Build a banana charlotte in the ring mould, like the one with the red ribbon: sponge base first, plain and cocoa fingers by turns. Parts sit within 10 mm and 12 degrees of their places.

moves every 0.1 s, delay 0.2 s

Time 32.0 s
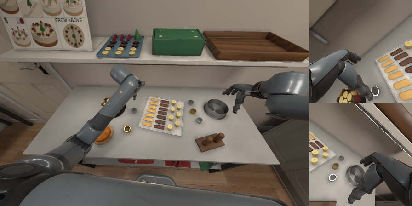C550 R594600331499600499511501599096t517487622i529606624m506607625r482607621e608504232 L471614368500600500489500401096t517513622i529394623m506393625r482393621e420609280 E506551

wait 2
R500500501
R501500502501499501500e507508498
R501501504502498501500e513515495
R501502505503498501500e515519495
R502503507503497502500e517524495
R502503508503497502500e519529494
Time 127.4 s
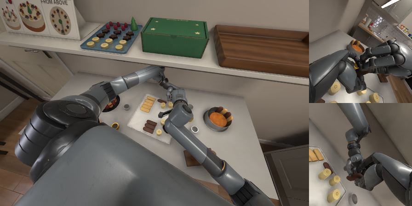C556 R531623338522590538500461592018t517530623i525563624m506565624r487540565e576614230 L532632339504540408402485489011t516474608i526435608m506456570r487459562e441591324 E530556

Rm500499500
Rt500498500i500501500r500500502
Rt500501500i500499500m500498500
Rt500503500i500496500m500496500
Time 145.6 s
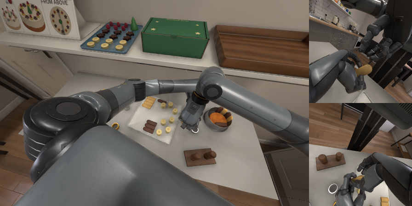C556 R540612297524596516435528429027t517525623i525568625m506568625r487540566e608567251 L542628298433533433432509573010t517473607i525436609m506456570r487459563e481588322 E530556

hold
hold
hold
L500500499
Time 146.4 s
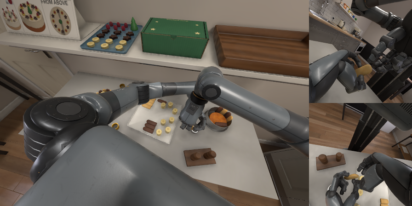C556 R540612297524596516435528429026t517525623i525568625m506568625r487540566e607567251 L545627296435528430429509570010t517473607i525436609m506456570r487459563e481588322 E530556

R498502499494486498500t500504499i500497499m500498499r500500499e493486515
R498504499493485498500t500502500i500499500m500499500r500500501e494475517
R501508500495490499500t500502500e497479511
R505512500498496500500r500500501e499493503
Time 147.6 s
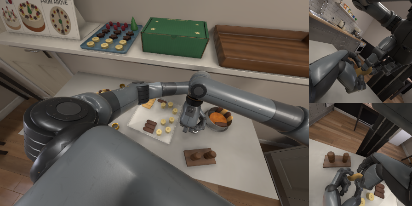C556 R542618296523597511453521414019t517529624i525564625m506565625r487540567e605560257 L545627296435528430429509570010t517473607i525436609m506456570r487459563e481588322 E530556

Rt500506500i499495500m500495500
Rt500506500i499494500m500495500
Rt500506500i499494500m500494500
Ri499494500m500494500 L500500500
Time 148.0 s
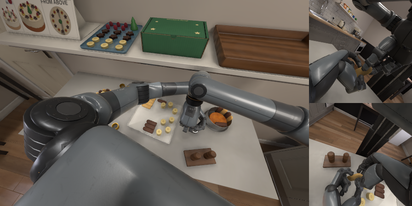C556 R542618296523597511453521414011t517533624i525561625m506561625r487540567e605560257 L545627296435528430429509570010t517473607i525436609m506456570r487459563e481588322 E530556

Rt500504499i500498499m500499499r500500499
Rr500500498
Ri500500499r500500497
R500500500
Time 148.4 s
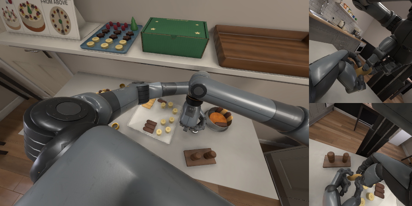C556 R542618296523597511453521414008t517534624i525559625m506559625r487540566e605560257 L545627296435528430429509570010t517473607i525436609m506456570r487459563e481588322 E530556

hold
hold
R500500500 Li500501499
Lt499500500i500501500
Lt500501500i500499500
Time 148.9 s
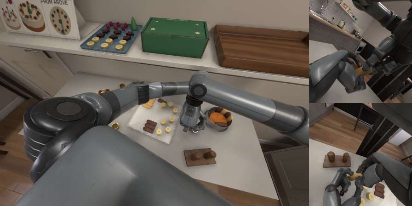C556 R542618296523597511453521414008t517535624i525559625m506560625r487540564e605560257 L545627296435528430429509570010t517473607i526436609m506456570r487459563e481588322 E530556

Lt500502500i500498500
Lt500503501i500497500
Lt500504500i500497500
Li500495500m500500502r500500502
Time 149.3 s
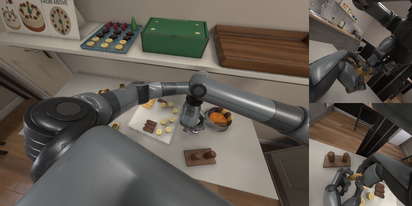C556 R542618296523597511453521414008t517535624i525559625m506560625r487540564e605560257 L545627296435528430429509570014t516476608i526433609m506456570r487459563e481588322 E530556

Lm500500503r500500503
Lm500500504
Lt501500500r500500502
Lm500500502
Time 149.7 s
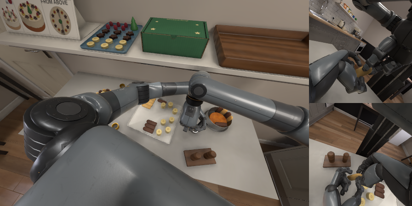C556 R542618296523597511453521414008t517535624i525559625m506560625r487540564e605560257 L545627296435528430429509570019t517478607i526429609m506456573r487459565e481588322 E530556

hold
R499499499 L501499503
R498497498 L504498508
R497495495500502500500 L503499510
R497492490500506501500 L497501507
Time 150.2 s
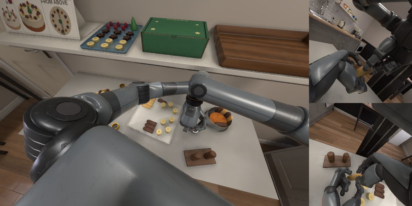C556 R541618296523597511453521414008t517535624i525559625m506560625r487540564e605560257 L545626298435528430429509570019t517478607i526429609m506456575r487460566e483587321 E530556

R503492487501513502500 L494502504
R513493487502523504500
R522496489503530505500
R528498490503532505500
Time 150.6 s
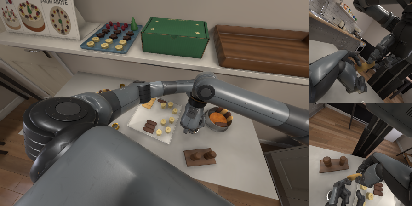C556 R543615291522597508436520426008t517535624i525559625m506560625r487540564e611560249 L544627300435528430429509570019t517478607i526429609m506456575r487460566e483587321 E530556

R530499493503533504500 L492503497
R531500497504534504500e518488448 L475509492e470507507
R532502501505534503500 L463513490
R534504503505534502500 L460515492
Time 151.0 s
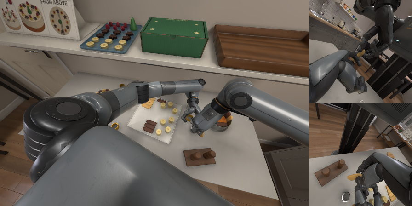C556 R557614288517598503405518474008t517535624i525559625m506560625r487540564e620557227 L537630298434528430429509570019t517478607i526429609m506456575r487460566e476589323 E530556

R537506506506533502500t501503498i500498499r500500499 L464515495502501498500
R540508510506533501500 L467514497504504495500
R542509514506533500500 L470512500508510490500
R543511517506534499500 L470512503514517483500
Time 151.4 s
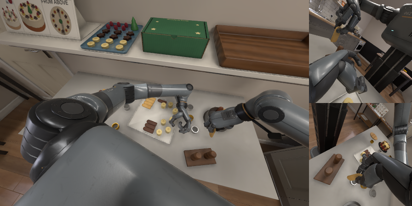C556 R574617291517599502404516525008t517535623i525559625m506560625r487540563e622552208 L521636296433535434433510573019t517478607i526429609m506456575r487460566e461592325 E530556

R544512521506534498500 L472511506516521477500e481488508
R546514524506534498500 L473511508515522474500
R547515526506533497500 L475511512513523472500
R546517528505531496500 L476512515510523470500
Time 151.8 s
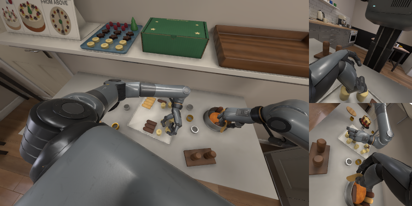C556 R594623300520598501430513570008t517535623i525559625m506560625r487540563e622551201 L510643300437570466462510592019t517478607i526429609m506456575r487460566e452588328 E530556

R537514525504524497500 L476512519507523470500
R522509517502515498500e500510508 L478512523505523470500
R510504509501508498500e500504506 L480513526502523470500
L482513527499521471500
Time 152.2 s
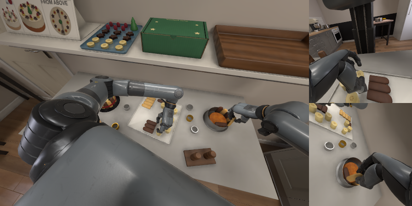C556 R607628309523597498456512589008t517535623i525559625m506560625r487540563e622557203 L501649310468594492501509600019t517478607i526429609m506456575r487460566e438585327 E530556

L486510524498517477500
L492506516499511486500
L497503508499506493500
hold
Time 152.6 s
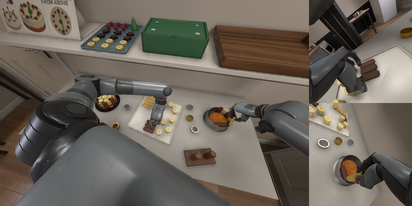C556 R608628310524597498457512589008t517535623i525559625m506560625r487540563e622557204 L497653319496600493525508596019t517478607i526429609m506456575r487460566e428582325 E530556

L500500501
R500500500
hold
hold
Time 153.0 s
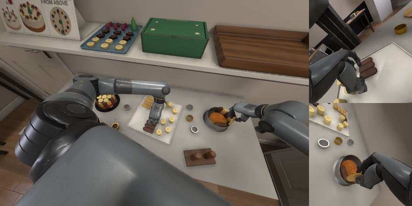C556 R608628310524597498457512589008t517535623i525559625m506560625r487540563e622557204 L497653320496600493526508596019t517478607i526429609m506456575r487460566e428582325 E530556

R500504500502499500500 L500504499500499500500
R500509499504498501500 L500509499500498500500
R501516497505497502500 L499517499500496500500
R502520496506496501500 L499522500501495500500
R502520496 L500518500501496500500
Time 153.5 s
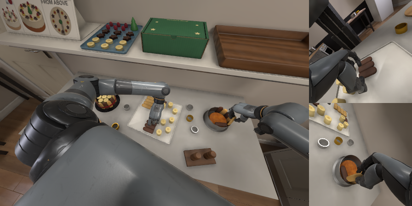C556 R608632309522597503454507589008t517535623i525559625m506560625r487540563e621559202 L497657320497600493523508597019t517478607i526429609m506456575r487460566e428584325 E530556

R503517496501499500500 L500510500
R503516497 L500505501501499499500
R501514499 L501503504502499498500
R500510499 L503503508503500498500
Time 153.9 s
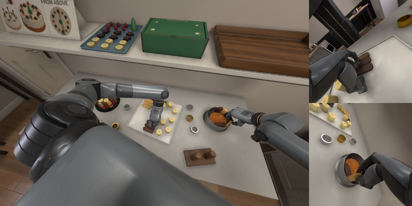C556 R609639308522597507452504588008t517535623i525559625m506559625r487540563e621562201 L497662320497600493519507598018t517478607i526430609m506456575r487460566e428586323 E530556

R501505500 L505503512503500499500
L506502515
L505501514i500501500
R500501500 L504500509500500500500
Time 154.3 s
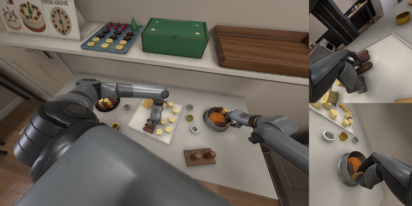C556 R609643308522597507452504588008t517535623i525559625m506559625r487540563e621563201 L498663324499600497519504598019t517478607i526429609m506456575r487460566e430586324 E530556

R500501500 L502500504498500501500
R500502500 L500501500495500502500
L499501498494500502500
R500502500 L500501499496500502500
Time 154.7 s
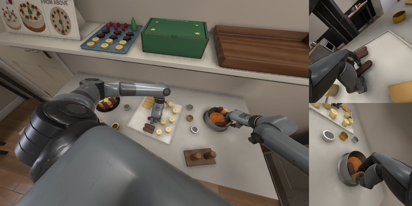C556 R609643308522597507452504588008t517535623i525559625m506559625r487540563e621564201 L500664327497600493519508598018t517478607i526429609m506456575r487460566e433587325 E530556

R500502500
R500502500
hold
R500502500
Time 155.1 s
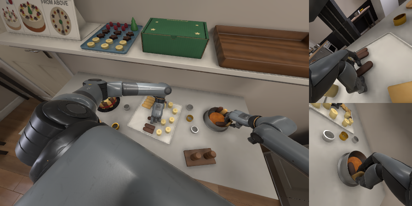C556 R609643308522597507452504588008t517535623i525559625m506559625r487540563e620564201 L499664326495599489519511598018t518478607i526429609m506456575r487460566e434587325 E530556

hold
R501502500 Lt499500501
R501502500
R501504500
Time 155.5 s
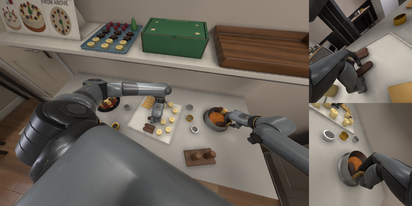C556 R609644308522597507452504588008t517535623i525559625m506559625r487540563e620564201 L499664326495599490519511598018t518478607i526429609m506456575r487460566e434587325 E530556

R501505500501500501500
R501507500503500501500
R502509499503500501500 L500501499
R502509499503500502500 Lt500501501
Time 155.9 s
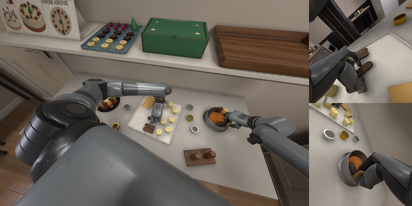C556 R609645308521597509452503588008t517535623i525559625m506559625r487540563e620565201 L499664326495599490518511598018t517478608i526429609m506456575r487460566e434587325 E530556

R501506500
R501503500501500500500
hold
R500500500
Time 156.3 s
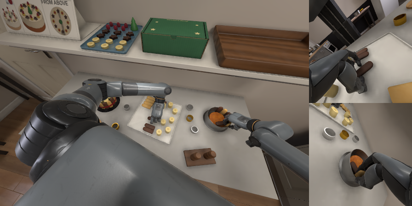C556 R610649308519597512452499588008t517535623i525559625m506559625r487540563e620566200 L499664326495599490518511598018t517478608i526429609m506456575r487460566e434587325 E530556

L500501500
Lt500501500
hold
Rt500502500
